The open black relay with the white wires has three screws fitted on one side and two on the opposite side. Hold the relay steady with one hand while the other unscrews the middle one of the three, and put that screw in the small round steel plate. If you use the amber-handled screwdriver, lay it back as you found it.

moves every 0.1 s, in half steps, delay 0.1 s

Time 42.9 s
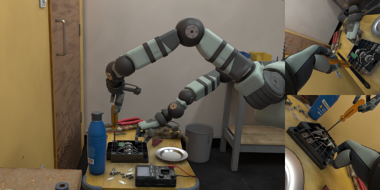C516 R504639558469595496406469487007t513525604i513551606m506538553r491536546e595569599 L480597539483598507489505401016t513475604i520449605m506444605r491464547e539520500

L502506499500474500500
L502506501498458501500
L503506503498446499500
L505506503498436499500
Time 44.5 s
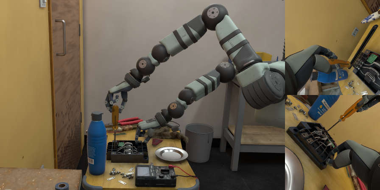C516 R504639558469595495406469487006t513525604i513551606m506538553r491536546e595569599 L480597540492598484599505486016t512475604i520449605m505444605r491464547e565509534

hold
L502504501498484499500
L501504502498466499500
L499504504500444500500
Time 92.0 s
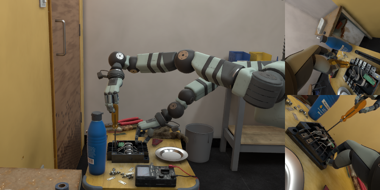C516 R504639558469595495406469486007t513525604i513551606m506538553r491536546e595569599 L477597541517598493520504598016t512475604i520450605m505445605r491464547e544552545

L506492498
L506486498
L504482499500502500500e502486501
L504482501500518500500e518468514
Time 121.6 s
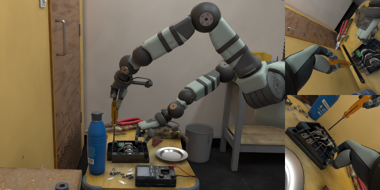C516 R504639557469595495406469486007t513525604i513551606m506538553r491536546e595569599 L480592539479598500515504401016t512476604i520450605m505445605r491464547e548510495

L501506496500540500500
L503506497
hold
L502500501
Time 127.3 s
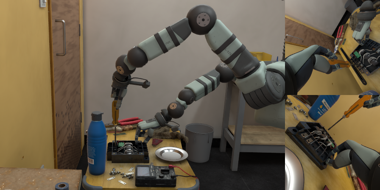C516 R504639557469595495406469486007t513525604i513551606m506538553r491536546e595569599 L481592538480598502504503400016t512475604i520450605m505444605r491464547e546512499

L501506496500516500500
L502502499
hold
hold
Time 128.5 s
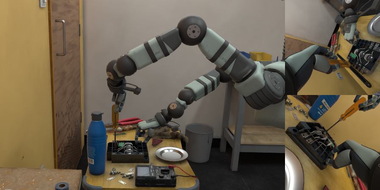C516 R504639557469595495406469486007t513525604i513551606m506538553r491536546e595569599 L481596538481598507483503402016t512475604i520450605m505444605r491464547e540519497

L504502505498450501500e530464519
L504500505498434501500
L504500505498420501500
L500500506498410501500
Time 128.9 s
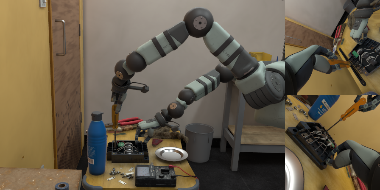C516 R504639557469595495406469486007t513525604i513551606m506538553r491536546e595569599 L481596539480598500515503401016t511475604i520450605m505444605r491464547e546512500

L498500509500406500500
L498500507500404500500
L498500507498406501500t501483494m500514494
L495500505498406501500
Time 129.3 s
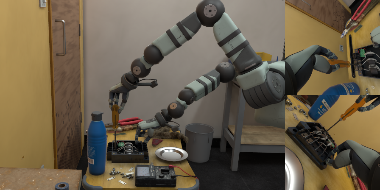C516 R504639558469595495406469486007t513525604i513551606m506538553r491536546e595569599 L481596540485598488573503431016t511475604i520450605m505444605r491464547e557505514

L493500506498404501500
L493500504501404502500
L492500502501404502500
L494500500500404500500
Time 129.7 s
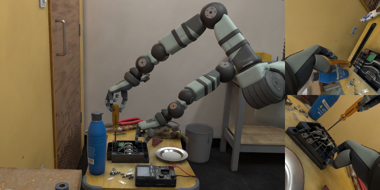C516 R504639558469595495406469486007t514525604i513551606m506538553r491536546e595569599 L480596541496598480600503492016t511476604i520450605m505445605r491464547e563509531

Rt502520493 L494500500498404501500
L493498498498404501500
L493498496500406500500
L494500493501404502500
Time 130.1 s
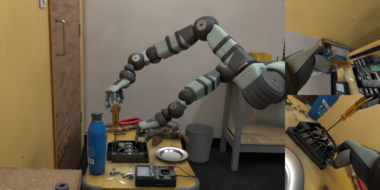C516 R504639558469595495406469486007t513525604i513551606m506538553r491536546e595569599 L478596541509598482582503557016t511476604i520450605m505445605r491464547e558521542

L496500493500408500500
L499500496500418500500
L501500496500434500500
L503498495499454498500
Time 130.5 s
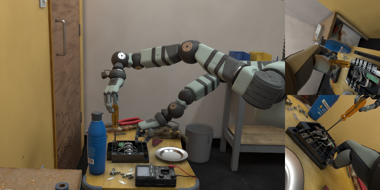C516 R504639558469595495406469486007t513525604i513551606m506538553r491536546e595569599 L477597540518598492531502595016t511476604i520450605m505445605r491464547e547544546

L505492495499474498500
L503486497
L504480499
L504480499500504500500t502482494
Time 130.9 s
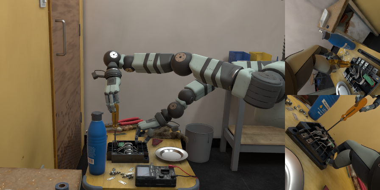C516 R504639557469595495406469486007t513525604i513551606m506538553r491536546e595569599 L477596540520598496509503600016t512476604i520450605m505445605r491464547e542552542

L504482501500520500500
L505486503500538500500
L505490503500564500500
L507494502500586500500
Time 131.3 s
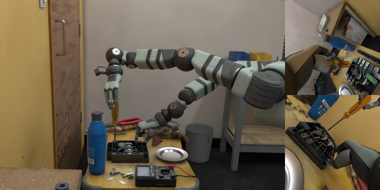C516 R504639558469595495406469486007t513525604i513551606m506538553r491536546e595569599 L477593540519598493522503598016t512476604i520450605m505445605r491464547e546546545

L511496503500604500500e562368478
L512498505500612500500
L514500506500616500500
L513500503501618502500
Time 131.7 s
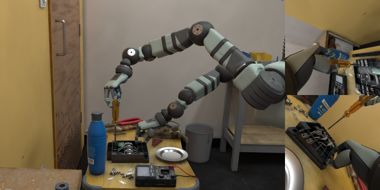C516 R504639558469595495406469486007t513525604i513551606m506538553r491536546e595569599 L478592540511598482579502561016t512476604i520450605m505445605r491464547e558521541

L513500501502618501500
L512500497502618499500
L511500495502620499500
L510500493502618499500
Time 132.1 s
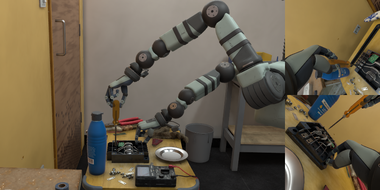C516 R504639558469595495406469486007t513525604i513551606m506538553r491536546e595569599 L480592541494598481598502480016t512476604i520450605m505445605r491464547e564505526

L506498490502618499500
L501498489502618499500
L499500488501614502500
L499502488501604502500
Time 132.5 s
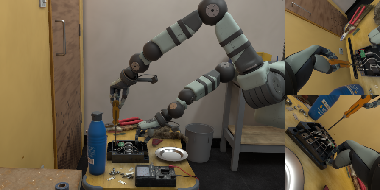C516 R504639557469595495406469486007t513525604i513551606m506538553r491536546e595569599 L481592540482598493550503414016t512476604i520450605m505445605r491464547e555505504

L499504490500584500500
L500504492500564500500
L500506494500536500500
L501506498500514500500
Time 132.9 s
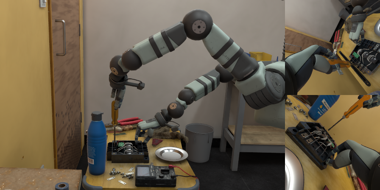C516 R504639557469595495406469486007t513525604i513551606m506538553r491536546e595569599 L480593538480598506490504401016t512476604i520450605m505445605r491464547e543516494

hold
L504500501
hold
L502498499
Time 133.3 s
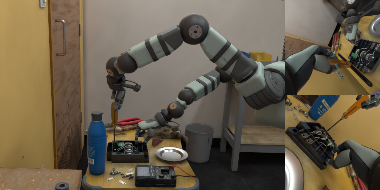C516 R504639557469595495406469486007t513525604i513551606m506538553r491536546e595569599 L480594538481598507484504401016t512476604i520450605m505445605r491464547e541518493

hold
L504502499500504500500
L506506498500510500500
L506508498
L504506501500504500500
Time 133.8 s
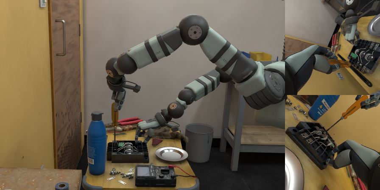C516 R504639558469595495406469486007t513525604i513551606m506538553r491536546e595569599 L481595538481598507481504402016t512476604i520450605m505445605r491464547e541519493

L502506501t500482494i499503499
L502504501
L502504501500488500500
L503504503500472500500
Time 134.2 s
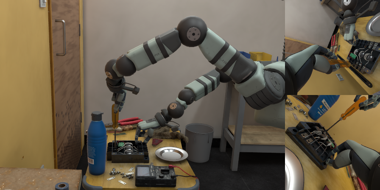C516 R504639558469595495406469486007t513525604i513551606m506538553r491536546e595569599 L481596538481598508479504402016t512476604i519450605m505445605r491464547e540519493

L504502505498452501500
L504502505498432501500
L504504505498418501500
L504504505498408501500
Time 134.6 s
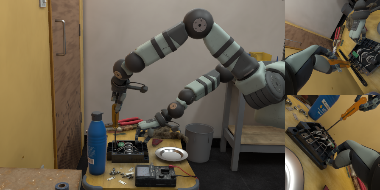C516 R504639558469595495406469486007t513525604i513551606m506538553r491536546e595569599 L481596539479598502510504401016t512476604i519450605m505445605r491464547e546512497

L502504506500404500500
L500502506500404500500
L497502505498404501500
L495502505498402501500
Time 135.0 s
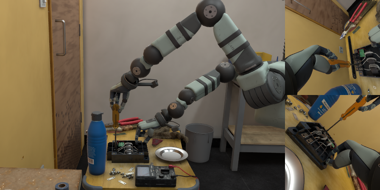C516 R504639558469595495406469486007t513525604i513551606m506538553r491536546e595569599 L481596540483598489568504427016t512476604i519450605m505445605r491464547e556505510

L495502505498402501500
L495502504500404500500
L494502502500402500500
L494502500498402501500
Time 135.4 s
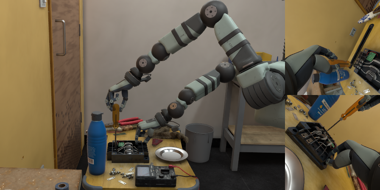C516 R504639558469595495406469486007t513525604i513551606m506538553r491536546e595569599 L480596541495598481599503487016t512476604i519450605m505445605r491464547e562507528

L494502500498402501500
L494502500499404502500
L495502497499404502500
L496500495500404500500
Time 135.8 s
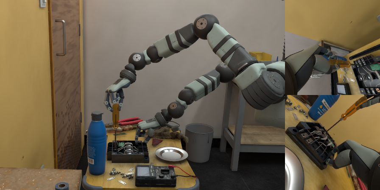C516 R504639558469595495406469486007t513525604i513551606m506538553r491536546e595569599 L478596541508598481585503553016t512476604i519450605m505445605r491464547e558520540

L496502495500406500500
L497502497500412500500
L502502499500430500500
L503502497498450501500
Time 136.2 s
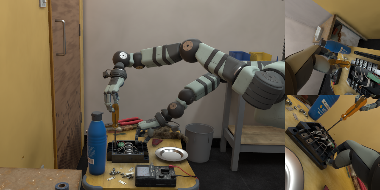C516 R504639558469595495406469486007t513525604i513551606m506538553r491536546e595569599 L477596540518598491535503594016t512476604i519450605m505445605r491464547e548543546

L505496496498472501500
L503490497
L504482499
L504480499
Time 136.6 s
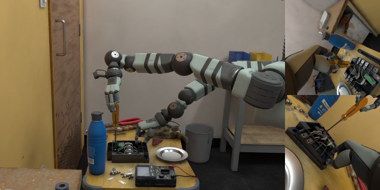C516 R504639558469595495406469486006t513525604i513551606m506538553r491536546e595569599 L477595540520598494512503599016t512476604i519450605m505445605r491464547e543552543

L504482501502516499500
L505486503502536499500
L507490502500562500500
L509494502498584501500
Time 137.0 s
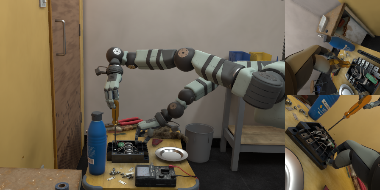C516 R504639558469595495406469486007t513525604i513551606m506538553r491536546e595569599 L477592540519598493524502597016t512476604i519450605m505445605r491464547e546546545

L511496503498600501500e556366472
L512496505500606500500e553372452
L512500505502612499500
L511500503502616499500
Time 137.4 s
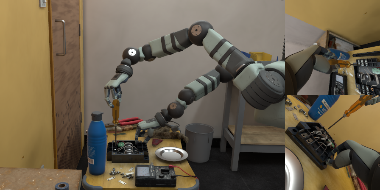C516 R504639558469595495406469486007t513525604i513551606m506538553r491536546e595569599 L478592540511598482579503562016t512476604i519450605m505445605r491464547e557521541

L513500501502620501500
L514500498502618501500
L511500495502618499500
L509500493500620500500
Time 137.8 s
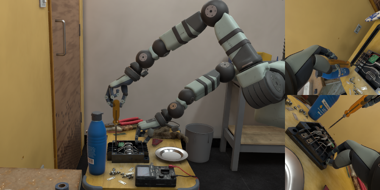C516 R504639558469595495406469486007t513525604i513551606m506538553r491536546e595569599 L480592541494598481598503482016t512476604i519450605m505445605r491464547e563505524

L506500490500618500500
L503500489502620499500
L499500488502614499500
L499502488502606499500
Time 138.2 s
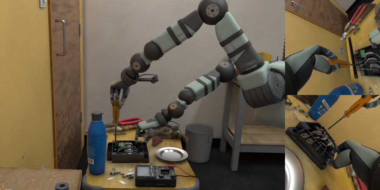C516 R504639557469595495406469486007t513525604i513551606m506538553r491536546e595569599 L481592540482598492552503414016t512476604i519450605m505445605r491464547e555504501

L497502488500588500500
L499504490500570500500
L501506496500542500500
L501506498500518500500
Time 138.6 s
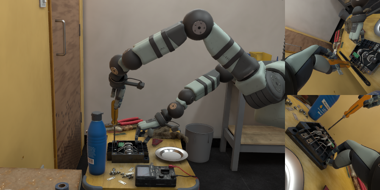C516 R504639557469595495406469486007t513525604i513551606m506538553r491536546e595569599 L480592538481598506489504401016t512476604i519450605m505445605r491464547e543516492

L502502501
hold
hold
L504504501500494500500
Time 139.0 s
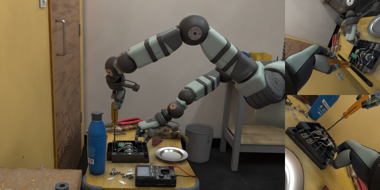C516 R504639557469595495406469486006t513525604i513551606m506538553r491536546e595569599 L480593538481598507481504402016t512476604i519450605m505445605r491464547e541518491

L507508502500488500500
L507510502
L504508501
L502506499t502483494m500514493
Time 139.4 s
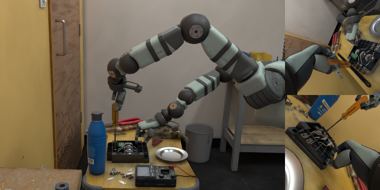C516 R504639557469595495406469486006t513525604i513551606m506538553r491536546e595569599 L481595538481598506486504401016t512476604i519450605m505445605r491464547e542517492

L502504499500498500500
L502504501500486500500
L503502503498470501500
L504500505498450501500
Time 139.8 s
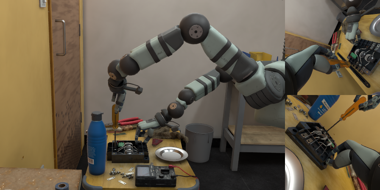C516 R504639557469595495406469486007t513525604i513551606m506538553r491536546e595569599 L481596538481598506490504401016t512476604i519450605m506445605r491464547e542517492

L504500507498434501500
L502500508500420500500
L500500508501412502500
L498500507499408502500
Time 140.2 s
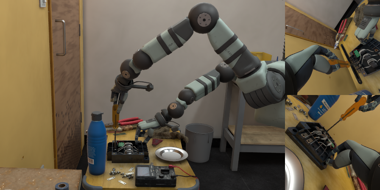C516 R504639558469595495406469486007t513525604i513551606m506538553r491536546e595569599 L481596539481598496534503406016t512476604i519450605m506445604r491464547e549508498

L498500507498406501500
L496500507500404500500
L493500506500404500500
L493500504498404501500
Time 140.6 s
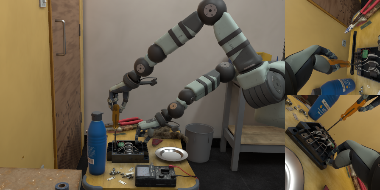C516 R504639558469595495406469486007t513525604i513551606m506538553r491536546e595569599 L481596540487598485585503447016t512476604i519450605m506445604r491464547e558504514

L492498502498406501500
L492498502501406502500
L492498500501404502500
L493498498499404502500
